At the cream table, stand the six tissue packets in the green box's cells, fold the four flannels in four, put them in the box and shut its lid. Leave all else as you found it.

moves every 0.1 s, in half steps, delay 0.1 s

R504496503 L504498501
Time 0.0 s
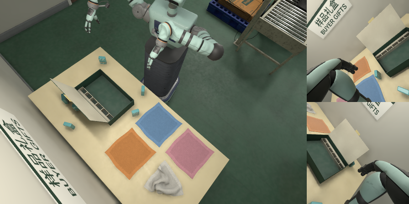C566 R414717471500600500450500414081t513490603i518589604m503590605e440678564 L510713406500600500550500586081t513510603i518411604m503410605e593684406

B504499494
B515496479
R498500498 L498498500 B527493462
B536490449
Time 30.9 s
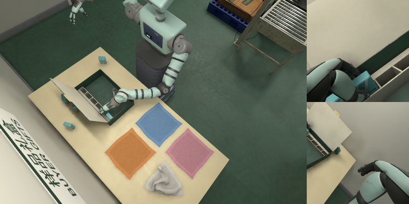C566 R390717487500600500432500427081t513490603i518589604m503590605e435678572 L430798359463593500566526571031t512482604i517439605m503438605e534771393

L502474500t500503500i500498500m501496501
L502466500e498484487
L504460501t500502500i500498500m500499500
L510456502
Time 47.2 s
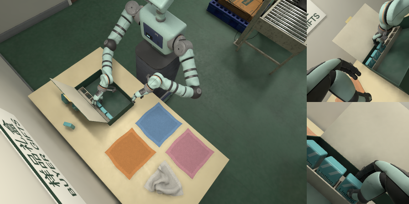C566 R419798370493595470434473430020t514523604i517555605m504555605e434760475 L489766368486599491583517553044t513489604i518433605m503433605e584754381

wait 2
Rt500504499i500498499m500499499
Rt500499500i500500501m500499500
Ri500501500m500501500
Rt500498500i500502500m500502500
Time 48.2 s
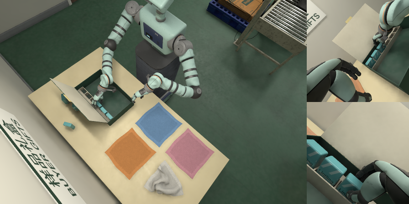C566 R419798370493595470434473430027t514519605i517559605m504559605e434760475 L489765368485599491583517553044t513489604i518433605m503433605e584754381

Rm500502500
Rt499499500
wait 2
Rt500499500i500501500m500501500
R499492504t500499500
R499484504t500498500i500502500m499502500
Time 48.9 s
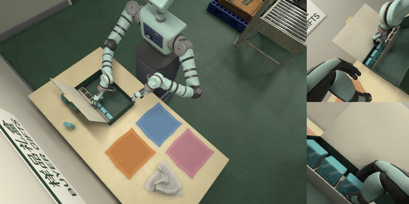C566 R419798370493595470434473430031t513517605i517561605m504561605e434760474 L489765368485599491583517553044t513489604i518433605m503433605e584754381

R501478504
R502470502t500497500i500502500m500502500
R499462504t500498500
R500456510t500495500i500504500m500505500
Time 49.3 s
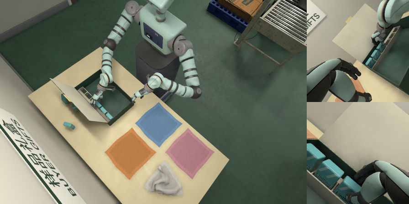C566 R419794370493595470434473430035t513516605i517563605m503563605e433759474 L489765368485599491583517553044t513489604i518433605m503433605e584754381

R501456518i500504500m500504500
R499458526t500495500i500505500m500504500
R500458535t500493500i500507500m500506500
R497464536t500496500i500504500m500504500
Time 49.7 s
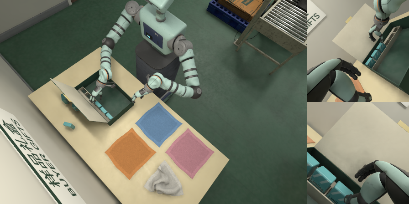C566 R419785373493595470434473430044t513511605i518568605m503568605e430759477 L489765368485599491583517553044t513489604i518433605m503433605e584754381

R499472528t500494500i500506500m500507500e481500517
R501482518
R500490510
R499494504
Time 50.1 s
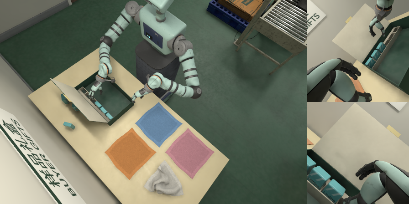C566 R419779379493595470434473430058t512504605i518575605m503575605e426760481 L489765368485599491583517553044t513489604i518433605m503433605e584754381

hold
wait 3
R502498502
hold
hold
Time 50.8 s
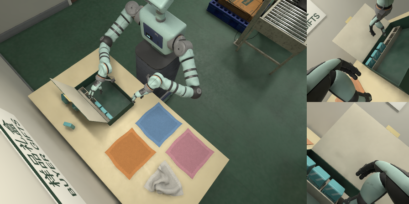C566 R419779379493595470434473430059t512504605i518575605m503576605e426760481 L489765368485599491583517553044t513489604i518433605m503433605e584754381

hold
R497498506
R481504523505500495500
R457514553514498488500e484516532
R430522589520492481500e475530554
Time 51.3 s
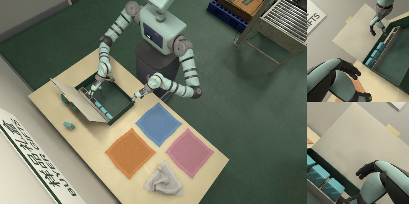C566 R417780380495596472434475429059t512504605i518575605m503576605e425760482 L489766368485598491583517553044t513489604i518433605m503433605e584754381

R409522625523486476500e469538580
R399514658523478476500e465540599
R397502686516466479500e467538618
R402484705508458489500e473530629
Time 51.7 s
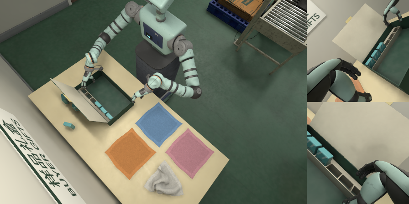C566 R399785407513598488439498420059t512504605i518575605m503576605e419768500 L489766368485598491583517553044t513489604i518433605m503433605e584754381

R415466714502452502500e481520633
R435454705495450513500e490508626
R455446685494452523500e497498611
R472448649497458526500e499490589
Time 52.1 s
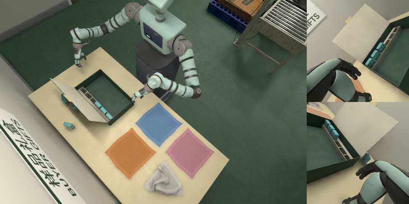C566 R382779452515599494470498405059t512504605i518575605m503576605e415774529 L489765369485598491583517553044t513489604i518433605m503433605e584754381

R486460605500468522500e498488563
R495474558499482514500e500490535
R498488522e498494512
R501494506502498500500
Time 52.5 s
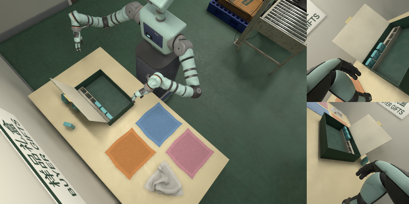C566 R377770476500600492494492400059t512504605i518575605m503576605e416772545 L489765369486598491583517553044t513489604i518433605m503433605e584754381

hold
R502496500
hold
hold
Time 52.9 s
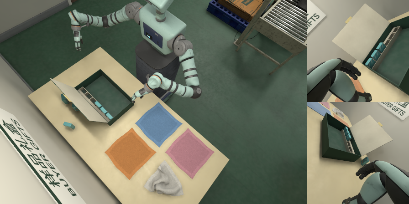C566 R377770477500600493495493400059t512504605i518575605m503576605e415772545 L489765369486599491583517553044t513489604i518433605m503433605e584754381

hold
R502498498
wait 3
B500499501
B499495504
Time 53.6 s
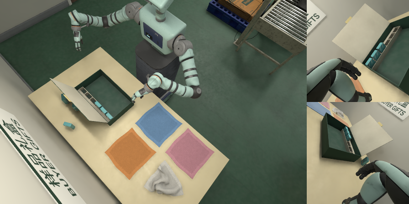C566 R377770476500600493495493400059t512504605i518575605m503576605e415772545 L489765369486599491583517553044t513489604i518433605m503433605e584754381

B497489507
B495483511
R499498508 B493478515
B492473519
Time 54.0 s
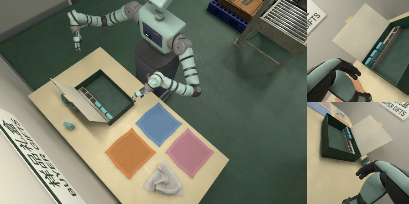C566 R375770477500600493498493400059t512504605i518575605m503576605e410772547 L490766372486599490582517555044t513489604i518433605m503433605e584754389

B491468523
B489463527
B488458530
B487453533
